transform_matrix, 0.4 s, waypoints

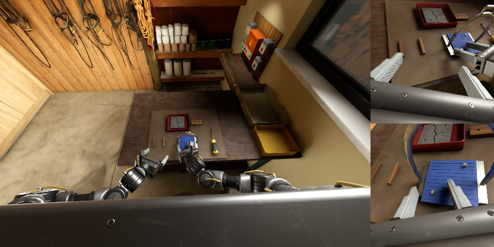R 471 -6 48, 77 28 -57, 32 -95 -3, 56. L 399 144 119, 75 -33 -57, -40 -91 0, 110. Base. Head -2 55. Camera 122 -3 818, 57 -2 -82, -4 -100 0
right matrix: 0.547 0.320 0.774 0.471 0.160 -0.947 0.278 -0.006 0.822 -0.028 -0.569 0.048; gripper: 0.056
left matrix: 0.521 -0.404 0.752 0.399 -0.231 -0.915 -0.331 0.144 0.821 -0.001 -0.570 0.119; gripper: 0.110
base: 0.000 0.000 0.000
head: -0.043 0.968

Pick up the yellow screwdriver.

right matrix: 0.448 0.237 0.862 0.445 0.122 -0.971 0.204 -0.058 0.886 0.014 -0.464 0.069
left matrix: 0.527 -0.380 0.760 0.401 -0.221 -0.925 -0.310 0.131 0.821 -0.005 -0.572 0.115
